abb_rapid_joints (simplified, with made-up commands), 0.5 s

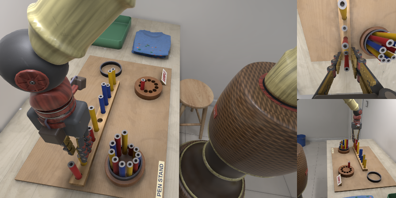R joints -31 40 11 82 0 46 -64, 610 352 117, 0 0 -100, -100 -9 0, 26. Torso joints 244. Camera 435 506 553, 7 -65 -75, -97 -23 10
MoveAbsJ [-31.1,39.9,11.5,82.2,0.1,46.4,-64.1], v10, fine, tool0;
g_MoveTo 26.0;
Set_torso [243.9];

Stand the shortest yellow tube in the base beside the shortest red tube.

MoveAbsJ [-31.2,41.5,12.1,81.4,0.1,44.8,-64.0], v50, fine, tool0;
